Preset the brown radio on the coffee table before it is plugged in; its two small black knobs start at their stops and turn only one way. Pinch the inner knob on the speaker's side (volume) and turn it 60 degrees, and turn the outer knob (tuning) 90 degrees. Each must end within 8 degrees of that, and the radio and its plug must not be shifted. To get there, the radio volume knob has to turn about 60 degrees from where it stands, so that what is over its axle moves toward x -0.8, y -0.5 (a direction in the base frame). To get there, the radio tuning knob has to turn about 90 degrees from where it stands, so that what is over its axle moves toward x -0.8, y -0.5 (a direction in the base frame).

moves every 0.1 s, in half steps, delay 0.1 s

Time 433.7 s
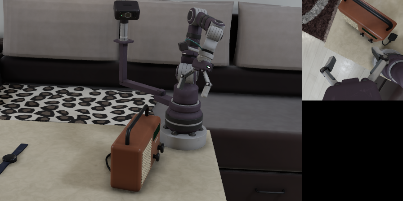C520 R534606551467589470440505580092e541559611

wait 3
R495516496504508502487
R492534494509518504475
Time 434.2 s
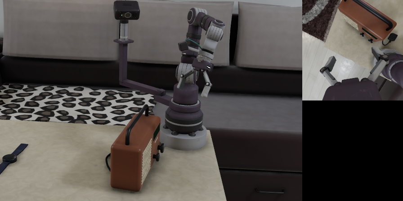C520 R534606551467589470440505580091e541559611

R486554487515530507500
R484568482517536510472
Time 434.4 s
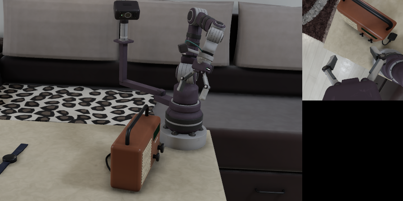C520 R533608550465590472443503582083e541558609

R483576479519540511500
R486580478520542514476
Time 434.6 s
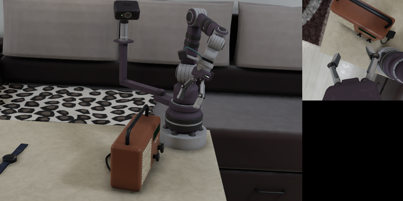C520 R532613549461590480451498587065e539558600

R485582480521544516500e502552362
R482584481521544521500e527562383
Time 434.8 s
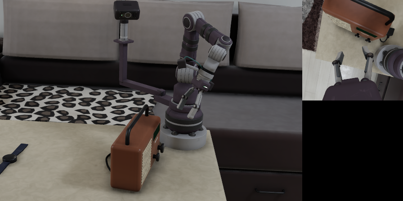C520 R531619547457590490461492592048e536560587

R482584483520544523500e545570402
R479582484518544524500e550578415
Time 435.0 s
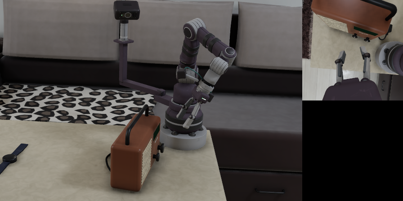C520 R530626545452588502474484595041e537564577

R475582487517542525500e553586427
R474580490515540525500e552594438
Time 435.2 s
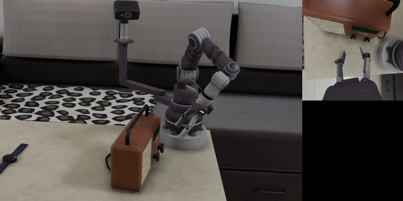C520 R528633544448584513487477597041e541571569

R472574494513536524500e547596451
R473566496512532521500e539592463
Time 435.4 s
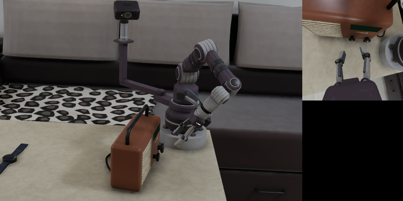C520 R526640543444579524501472596041e545578564

R476554500509526519500e531580477
R479542502507520514500
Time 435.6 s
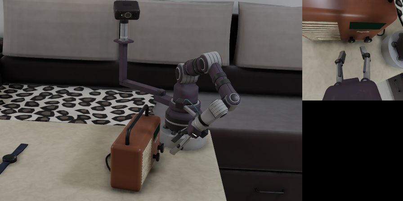C520 R523647543442574534515468594041e550589559

R486526502504512511500
hold
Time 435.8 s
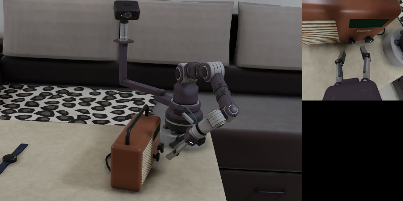C520 R522650543441571538520467592041e551592558

hold
hold
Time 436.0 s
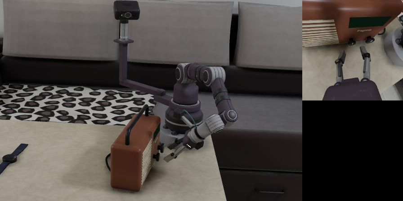C520 R521651543440569540523467591041e551594558

hold
R491506505501500498500
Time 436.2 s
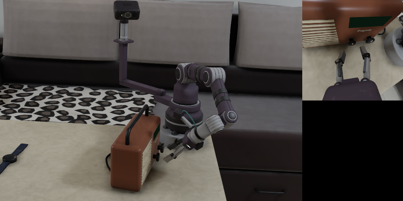C520 R521651543440569540523467591041e551595558

R482514510
R474518513
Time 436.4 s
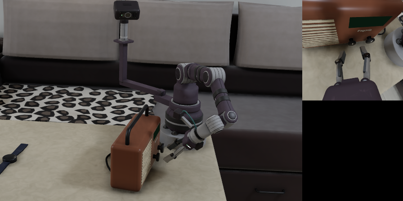C520 R521651543440569540523466591041e551594558

R472520514
R474520514
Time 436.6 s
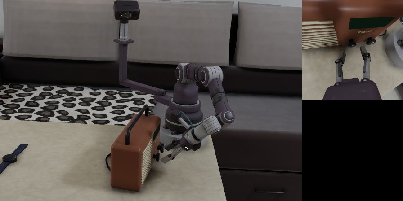C520 R519653544441569541523466591041e549594557

R476518513
R482514510
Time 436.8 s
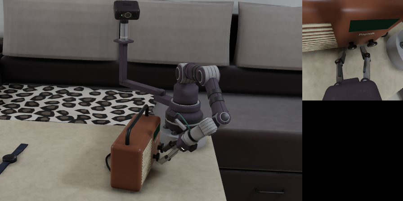C520 R516655546441569541523466591041e546593557

R486510507
hold
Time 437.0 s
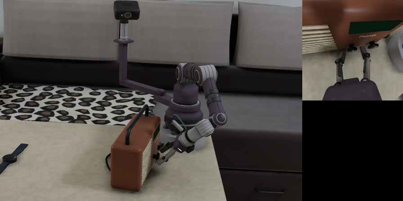C520 R515656547441569541523466591041e545593556

hold
hold
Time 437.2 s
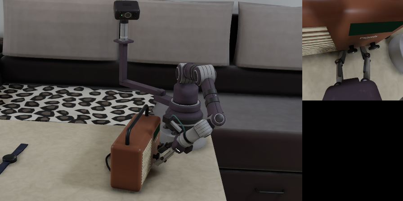C520 R514657547441569541523466591041e544593556

R500500500500500500476
hold
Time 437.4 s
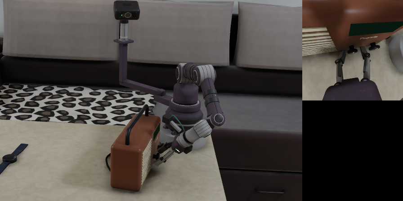C520 R514657547441569541523466591041e544593556

hold
hold
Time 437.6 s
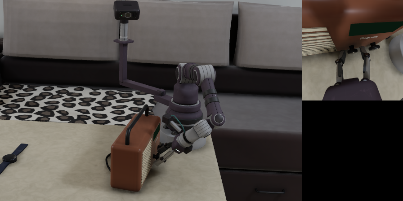C520 R514657547441569541523466591038e544593556

hold
hold
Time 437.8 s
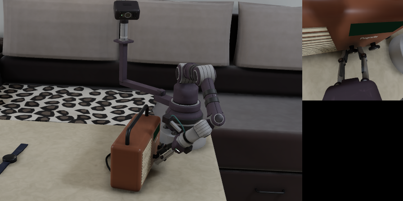C520 R514657547441569540523466591027e544593556

R500500500498500499500
R499500502490500502500
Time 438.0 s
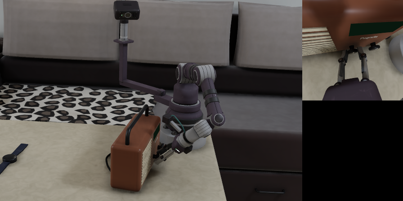C520 R514657547441569540523466591027e544593556

R499500502480500504500
R501500503468500507500
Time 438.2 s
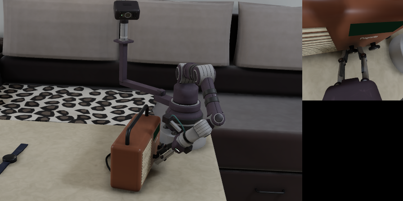C520 R514657547440570540523467592027e543592556

R501500503458500509500
R501500503454500510500
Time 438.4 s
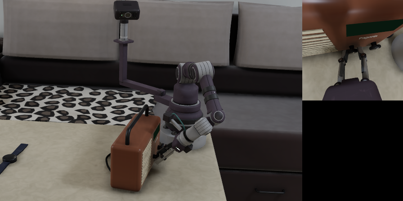C520 R514657547439571534523475594027e542590557

R501500503451500511500
R500500504449500510500
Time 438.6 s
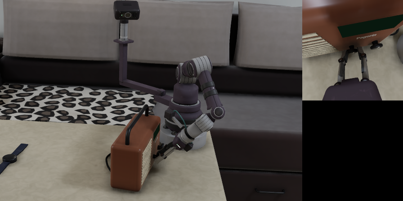C520 R514657547436573523524491597027e540585559

R500500504449498510500
R501500503451498511500
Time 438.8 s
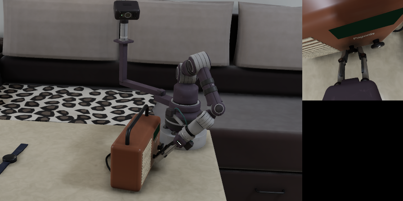C520 R514657548434574515525502597027e539584559

R501502503450498512500
R501502503450498512500
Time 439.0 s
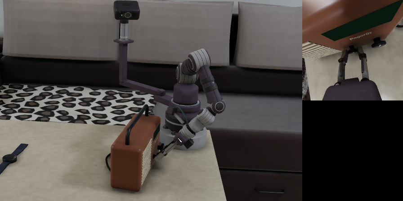C520 R514657548432573504524517596027e539582560

R501502503450498512500
R501502503451498511500
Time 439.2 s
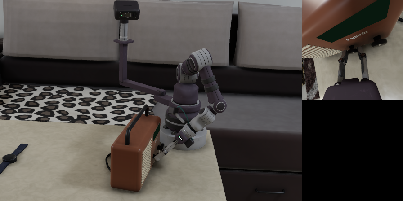C520 R514657548429570494523531592027e541583560

R499502502451498511500
R499502502457498511500
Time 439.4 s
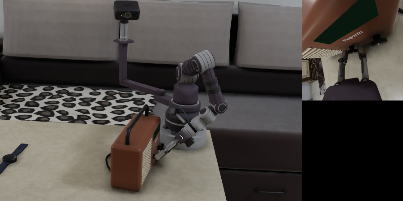C520 R514657548427567484522544587027e543584560

R499502502465498510500
R500500500477498507500
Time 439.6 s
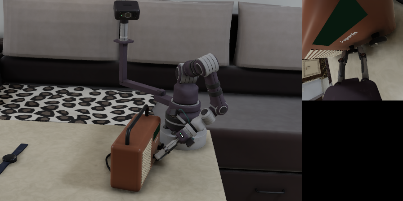C520 R514657549425561474520558579027e548588559

R500500500
hold
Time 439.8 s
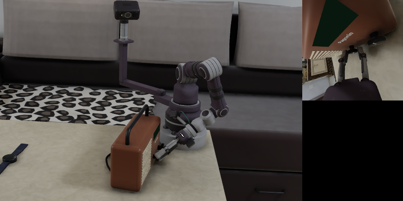C520 R514657549424558471519563575027e548589559

hold
hold
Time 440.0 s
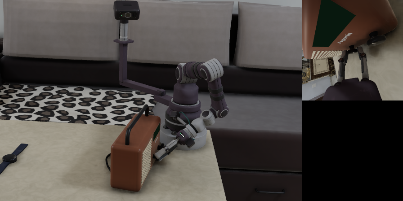C520 R514657549424557470519564574027e549590559

hold
R500500500500498500515
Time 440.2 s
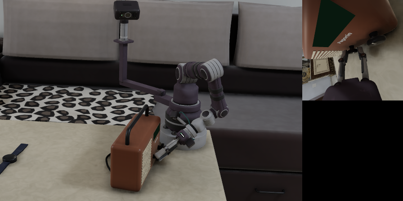C520 R514657549424557470519564574027e549590559

hold
hold
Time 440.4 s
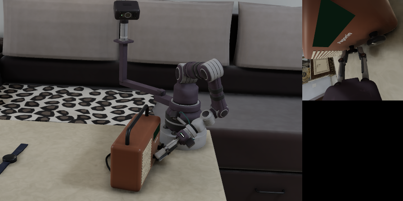C520 R514657549424557470519564574027e549590559

hold
hold
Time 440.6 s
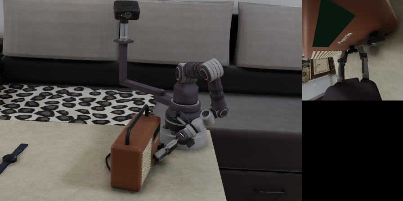C520 R514657549424557469518564574037e549590559

hold
R506498501502500501500
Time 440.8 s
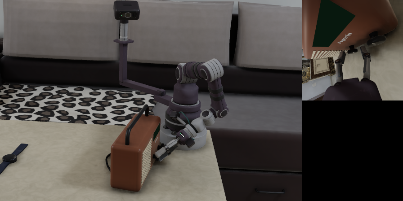C520 R514657549424557469518564574042e549590559

R518496499506500501500
R527494499514502498500
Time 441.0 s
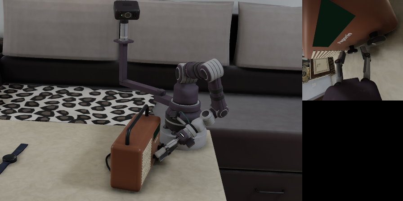C520 R514657549424557469518564574042e549590559

R532492502527502495500
R533492504537502491500
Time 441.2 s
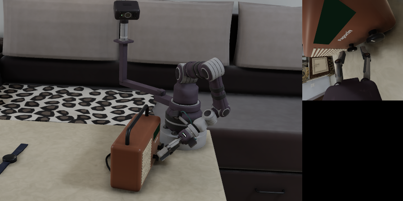C520 R516656549424558471518562576042e550589559

R532492508544500490500
R528494511545500488500
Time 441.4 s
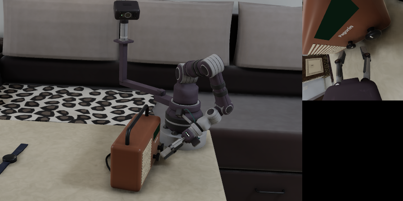C520 R519656549425562477520554582042e549586560

R523494513545498488500
R519494515545500488500e479486503
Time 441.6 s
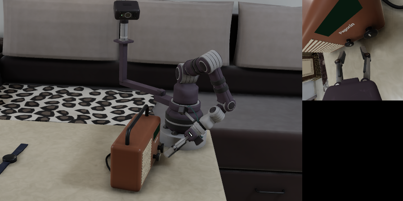C520 R521655550427567486522543588042e548583561

R515494516545500488500
R512494517545500488500
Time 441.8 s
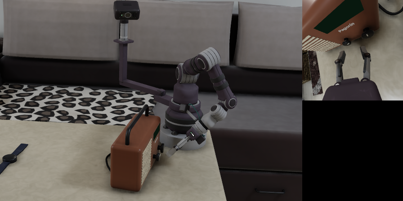C520 R523655551429571494523530593042e546582562

R509494519544500490500
R504496520546500490500
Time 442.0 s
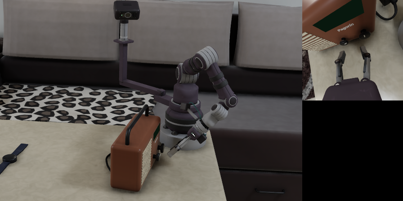C520 R524654552432573504524517596042e544581561

R502496521546500490500
R500498520547500489500
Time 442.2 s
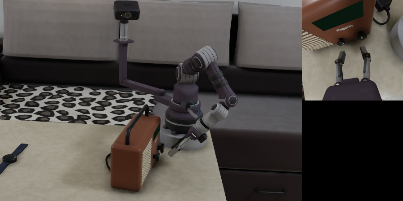C520 R525654554434574513524504597042e544581561

R495498520545500488500
R493498519544500490500
